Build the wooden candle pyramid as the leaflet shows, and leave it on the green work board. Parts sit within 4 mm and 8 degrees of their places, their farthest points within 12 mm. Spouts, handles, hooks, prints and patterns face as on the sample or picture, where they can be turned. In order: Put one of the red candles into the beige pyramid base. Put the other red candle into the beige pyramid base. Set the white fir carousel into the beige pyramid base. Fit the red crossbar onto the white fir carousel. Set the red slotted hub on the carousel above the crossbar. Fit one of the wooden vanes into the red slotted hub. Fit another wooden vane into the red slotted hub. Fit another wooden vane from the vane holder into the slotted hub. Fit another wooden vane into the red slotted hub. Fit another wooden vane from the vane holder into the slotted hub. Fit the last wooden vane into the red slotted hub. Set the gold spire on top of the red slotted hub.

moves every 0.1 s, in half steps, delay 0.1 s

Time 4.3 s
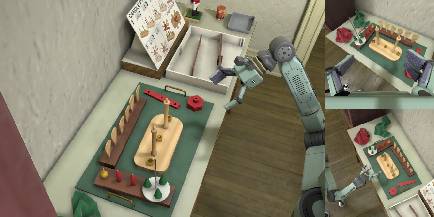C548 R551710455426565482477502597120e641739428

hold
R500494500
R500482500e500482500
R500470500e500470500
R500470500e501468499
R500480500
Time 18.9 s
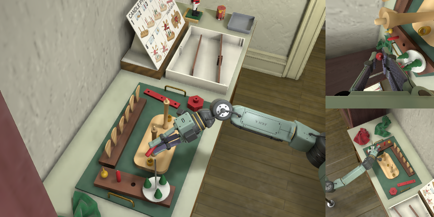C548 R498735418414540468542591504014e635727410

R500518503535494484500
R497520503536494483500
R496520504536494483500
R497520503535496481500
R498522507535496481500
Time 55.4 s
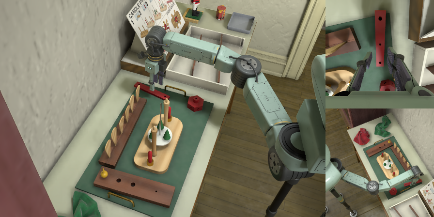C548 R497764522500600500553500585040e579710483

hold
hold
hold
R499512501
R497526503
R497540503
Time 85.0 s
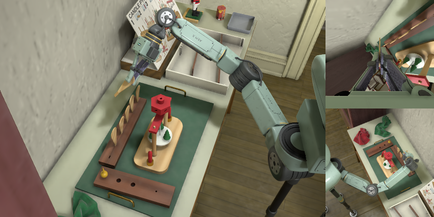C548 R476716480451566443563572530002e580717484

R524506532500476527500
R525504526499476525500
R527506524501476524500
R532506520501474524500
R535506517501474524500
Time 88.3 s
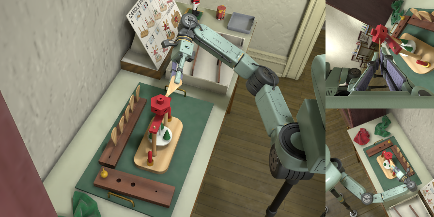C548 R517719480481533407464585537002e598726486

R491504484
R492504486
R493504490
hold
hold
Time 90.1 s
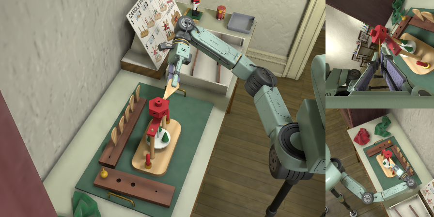C548 R514719476480532407464586537002e597727486

R490494504507486493500
R494500500503496497500
R509508495494514505500
R503502497499504501500
R489494502507486493500
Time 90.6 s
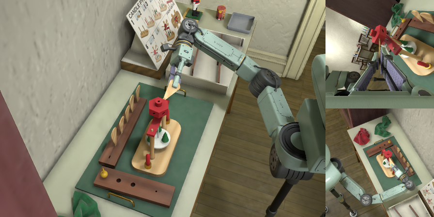C548 R515720476477530407464586537002e601728486

R494498497503494497500
R509508495494512505500
R504502499500504503500
R489494502507486493500
R493498498503496497500
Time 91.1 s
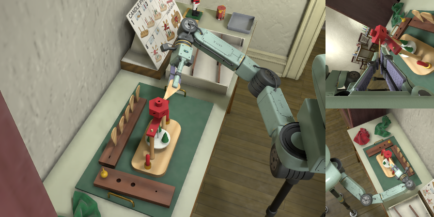C548 R514719476484533407464586537002e596726486

R509508495494514505500
R504502499499504501500
R490494504507486493500
R494500497503496497500
R509508495494514505500
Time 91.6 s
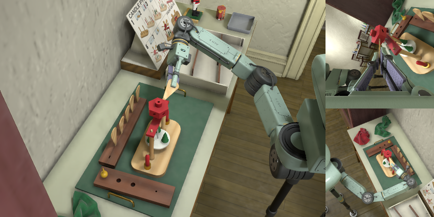C548 R513719475484533407464586537002e596726486

R504504499499504501500
R489494502507486493500
R494500497503496497500
R509508495495514507500
R504504499499504501500
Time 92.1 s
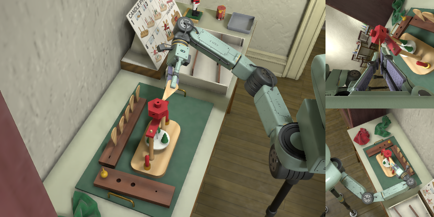C548 R514720475480532407464586537002e597727486

R490494504507486493500
R494500497503496497500
R509508495494514505500e544522500
R504504499499504501500e513502502
R490494504507486493500
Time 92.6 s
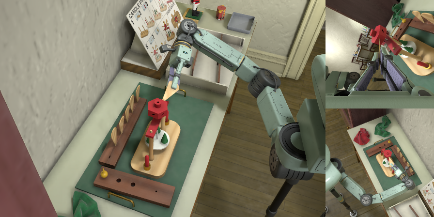C548 R514720475479531407464586536002e600728486

R494498497503496497500
R510508493494516505500
R510506499496512504500
R497498503504496499500
R493496501506490497500
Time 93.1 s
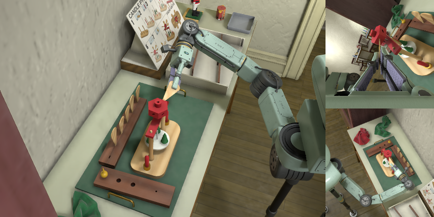C548 R514720474478530407464586537002e602730486

R500498503
hold
hold
hold
R493498501503494497500
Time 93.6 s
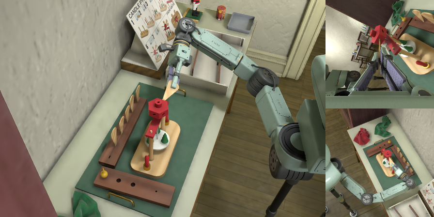C548 R514719475481532407463585537002e599727486

R490496501504490496500
R500502494500504500500
R512510492493518504500
R504504499499504501500
R490496504506486495500
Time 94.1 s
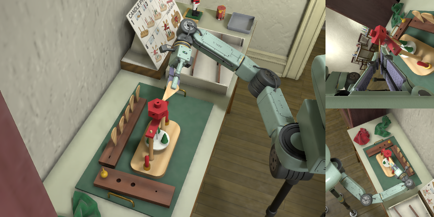C548 R514720474479531407464586537002e600728486

R494500497503496497500
R510508493496514504500
R504502499500504500500
R489496502507486493500
R492500497503496497500
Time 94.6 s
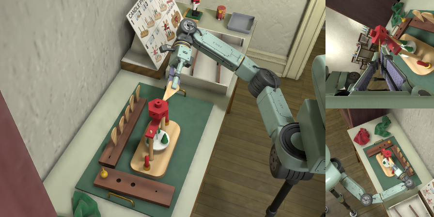C548 R513719474481532407464586537002e600729486

R510508493494514505500
R504504499500504503500
R490496504509486495500
R493500498503496497500e490482501
R507508493494514503500
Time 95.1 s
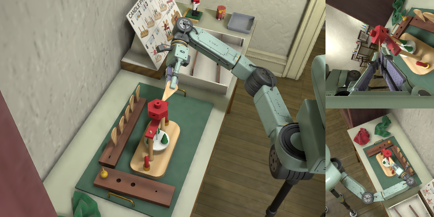C548 R512719474483533407463585537002e597726486

R504502499500504500500
R490494504509486495500
R494500497503496497500
R510508493494514505500
R504504499499504501500
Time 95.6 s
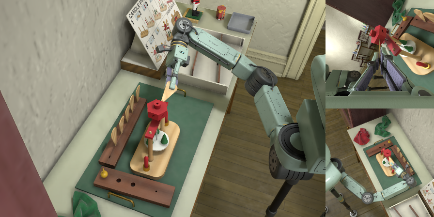C548 R513720473481532407464586537002e597726486

R489496502507486493500
R493500498503496497500
R510508493496514504500
R504502499500504500500
R489496502509486495500
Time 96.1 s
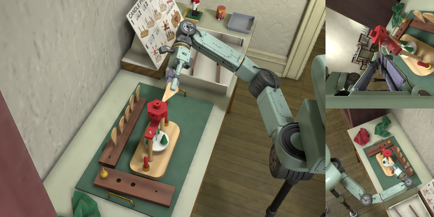C548 R514720473478530407464586537002e601729486

R493500498503496497500
R512510495493516504500
R511506498497510503500
R497498503504496499500
R491498503504492496500
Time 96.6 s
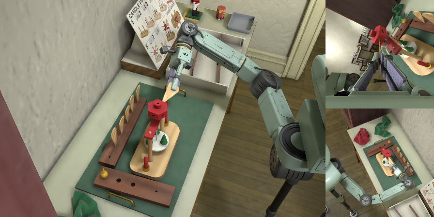C548 R513720473478531407464586537002e602730486

hold
R501500501
hold
hold
R494498500504492499500
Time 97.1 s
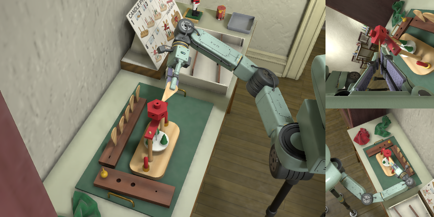C548 R513720473481532407464586537002e599728486

R492498500506490497500
R499504496500504500500
R510510493493518504500
R503504497500504500500
R490496504509486495500
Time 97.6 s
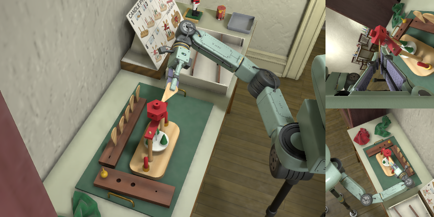C548 R513720472478530407464586536002e600729486

R494500497503496497500
R509508492494514503500e548520499
R504504499500504500500
R490496504509486495500
R494500497503498497500
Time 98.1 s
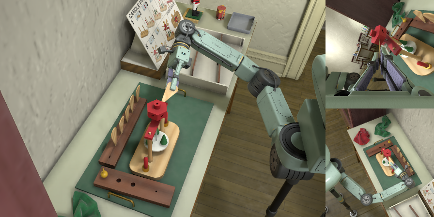C548 R512720472482532407464585537002e600728486

R509508495494514505500
R504504499499504501500
R489496502507486493500
R494500497503496497500
R510508493496514504500
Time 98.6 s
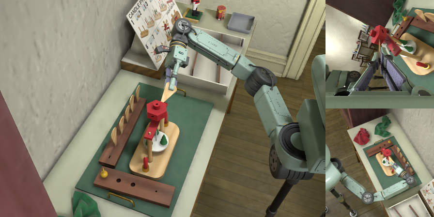C548 R511719472484533407463586537002e596726486

R504504499500504500500
R490496504509486495500
R493500498503496497500
R510508493496514504500
R504504499500504500500
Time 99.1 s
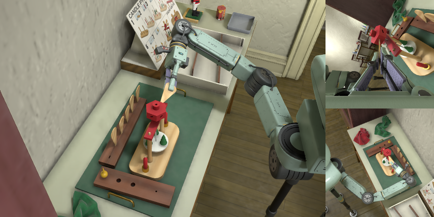C548 R512720471479531407464586537002e600729486

R490496504507488493500
R493500498503496497500
R510510493494514505500
R510506496496512504500
R497500503503496497500
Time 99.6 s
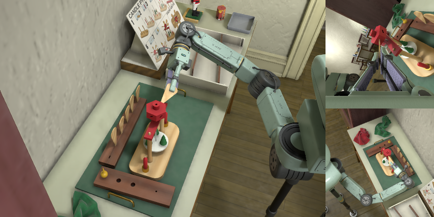C548 R513720471477529407463586536002e601730486

R493498501504492496500
R499500501503496497500
hold
hold
hold
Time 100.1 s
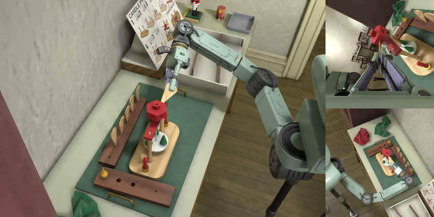C548 R512720472481532407464586537002e598728486

R500504500
R500506500
R499506499
R497508497
R496508493
R496508493
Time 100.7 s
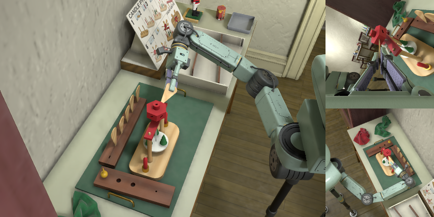C548 R512720471481531407463586536002e598729486

R495508491
Re503494500
hold
R496506493
hold
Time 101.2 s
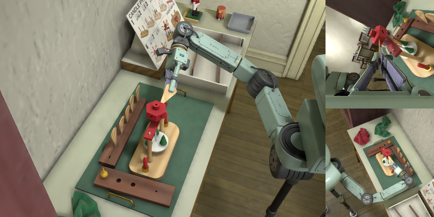C548 R511720471481530407463586536002e599729486

hold
hold
R496508496506500497500
R497510494
R496512493
R493512490507500496500
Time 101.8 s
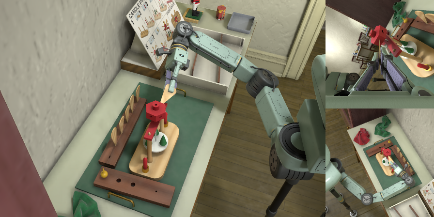C548 R511720470481531407463586536002e599729486

R493512487
R493512487
R493512490
hold
hold
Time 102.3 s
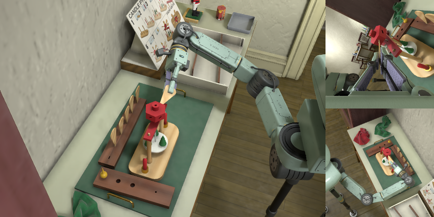C548 R511721470480531407463586536002e599729486

hold
hold
R490510493509494492500
R489508494510490490500
R496514490506502497500
R506518486500514503500
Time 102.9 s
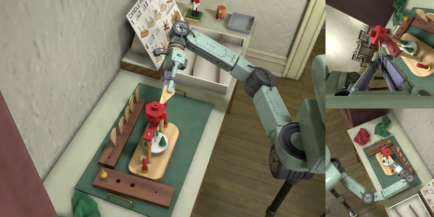C548 R510720470484532407463586536002e596727486

R500512492506504497500
R487506498513488491500
R492510494507496493500
R505518490501512501500
R505514493503510500500
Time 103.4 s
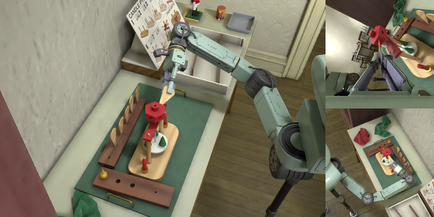C548 R510721469481531407463586536002e597729486

R494510497507496493500
R490508498
hold
hold
R499510496507500496500
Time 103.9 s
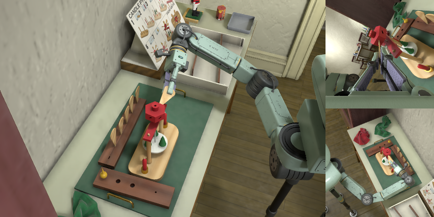C548 R510721469480530407463586536002e598730486

hold
hold
hold
Re485522498
Re472548493
Re466552490
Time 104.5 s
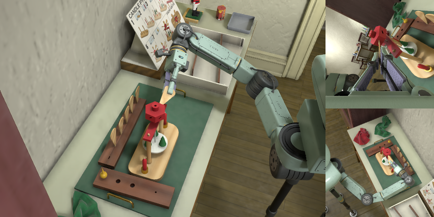C548 R510721469480531407463585536002e598732486

Re464550487
Re459548486
Re458544484
R497510497e464530487
R497506497e485508495
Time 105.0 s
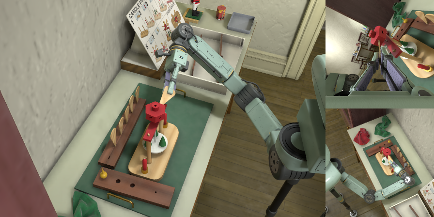C548 R510721469480531407463585536002e588746482

R500500497e503490503
R504494499504502496500
R509490497501506499500
R516490494500516500500
R523492490497524500500
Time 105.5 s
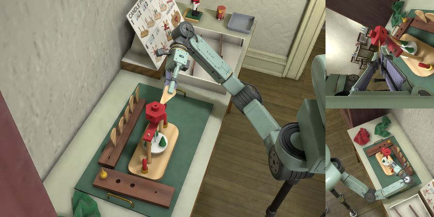C548 R511719468479533408465585539002e588747482

R525496485497530500500
R525498483499534501500
R525500480499534501500
R523498478499534501500
R521500475499534501500
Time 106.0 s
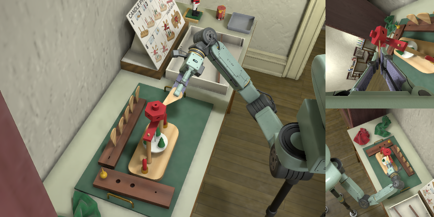C548 R518719463451533419479586547002e609759478

R519500474499534501500
R517500474499534501500
R515498472500534500500
R514498471500534500500
R512500469499534501500
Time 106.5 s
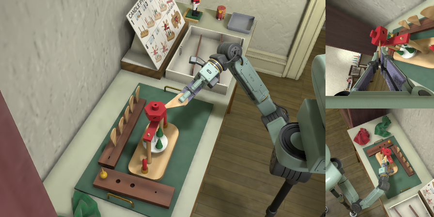C548 R522719456429533438494585552002e620767472

R510500472499532501500
R508500471500532500500
R505500468500534500500
R504502469499532501500
R501504477499524501500e534500487
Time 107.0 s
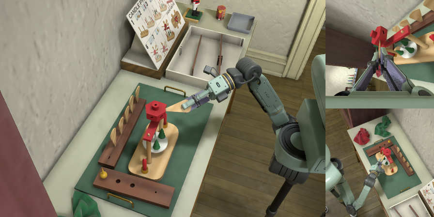C548 R524719448413533464511585551002e631772466

R501506486500516500513e531492493
R502504493500508500500e517494495
hold
hold
hold
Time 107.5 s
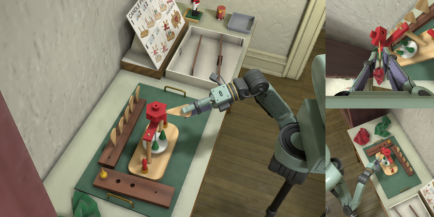C548 R525720444408532476518586548019e637771464

hold
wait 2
R508494506
R518488513
R527480526499502499500e510492502
R531476539497502494500e508486509
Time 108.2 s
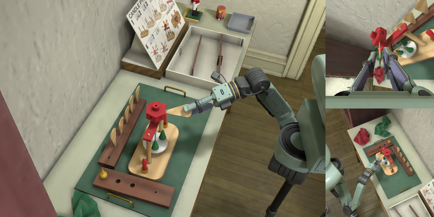C548 R527718446408532476518586548019e638770464

R518478546495506486500
R500482550491510478500
R481490547488514473500
R469496543486516470500
R456498538487516468500
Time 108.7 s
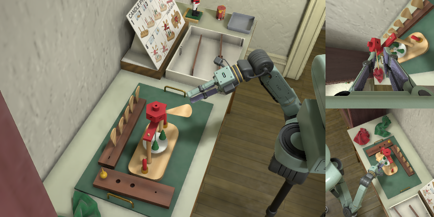C548 R528713459414547481537584539019e638751474

R451502532487516468500
R441506528486518467500
R436510522486518470500
R433512516486516470500
R430516510486516470500
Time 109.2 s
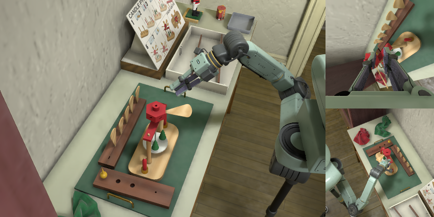C548 R514714466427567484563574522019e628731482

R426520503486516470500
R422524499487516468500
R421528494487516468500
R423532490486516470500
R423536484486516470500
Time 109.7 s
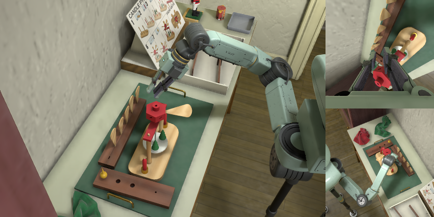C548 R494720467448584483585553502019e605713486

R423540482486516470500
R427542478486516470500
R432544473486516470500
R437550468486516470500
R440552465485516473500
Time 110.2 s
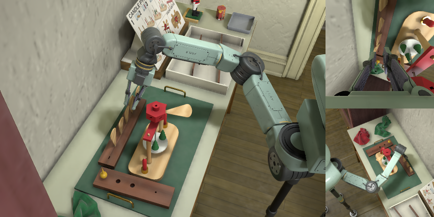C548 R472732461474593475596522481019e570706479

R450550467487514474500
R462546467490512477500
R473536476492510483500
R484522485496506490500
hold
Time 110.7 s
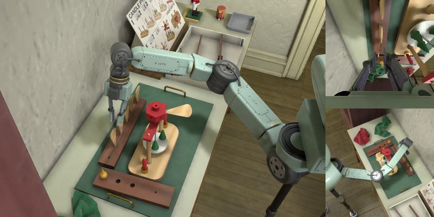C548 R462743453490594467595499470019e555708472

hold
R500500500
hold
hold
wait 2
R500506494
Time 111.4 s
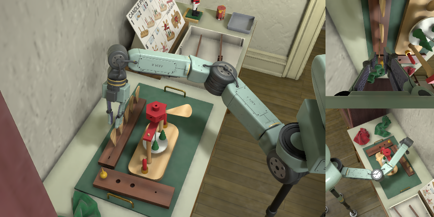C548 R461744453491594467595498469019e554708472

R500516492499500501500
R499528487498502504500e505524509
R496536484e511530509
R496538484
R498536486
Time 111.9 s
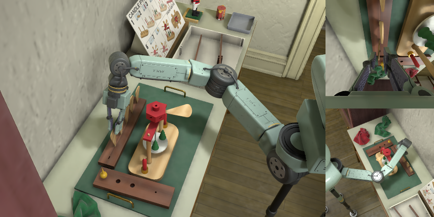C548 R460751449489594466595500468019e555712473

R497526491
R497516494
hold
R500502500
R500500500500500500481
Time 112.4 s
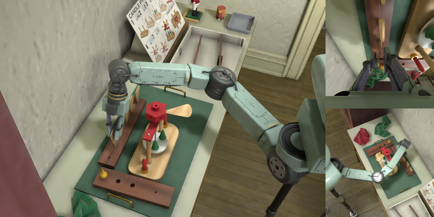C548 R460756448489594467595500468019e555716473

hold
hold
hold
hold
hold
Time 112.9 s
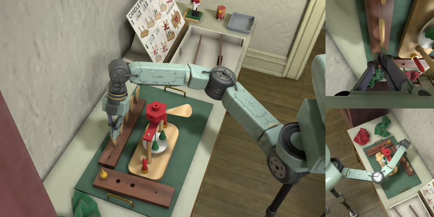C548 R460756448489594467595499468003e555716473

hold
hold
hold
hold
R500494500
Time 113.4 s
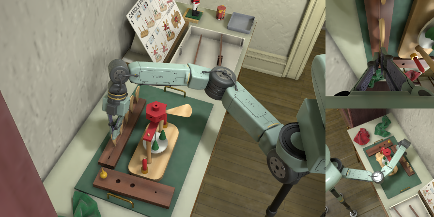C548 R460756448489594467595499468002e555716473

R500486500
R500470500
R500454500
R500434500
R501418501500498503500
